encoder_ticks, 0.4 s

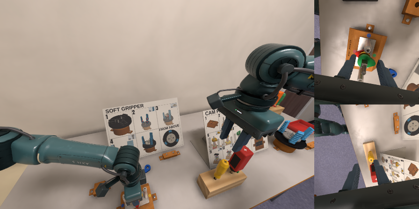R joints 115 68 -87 132 -66 102 -32, 302 -245 338, 1 0 -100, 99 16 1, 34. L joints 81 23 -105 119 -107 78 18, 312 44 89, 0 0 -100, 99 16 0, 50. Torso joints 491. Base. Head -8 32. Camera 118 -12 591, 84 -12 -53, -14 -99 0
3353,2818,1057,3555,1302,3207,1689,34,2968,2315,851,3407,831,2940,2252,50,491,0,0,2048,1957,2411

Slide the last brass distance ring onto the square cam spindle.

3353,2818,1057,3556,1302,3207,1689,34,2978,2317,861,3415,844,2948,2253,50,491,0,0,2048,1957,2413
